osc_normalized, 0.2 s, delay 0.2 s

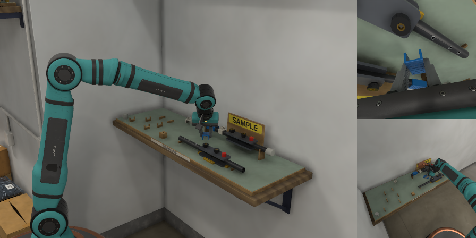R 624 -410 86, 42 15 -90, -39 92 -2, 30. Camera -776 -1100 710, 81 48 -33, 51 -86 0

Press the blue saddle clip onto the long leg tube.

[-0.021, 0.102, -0.004, 0.026, -0.005, 0.245, 1.00]
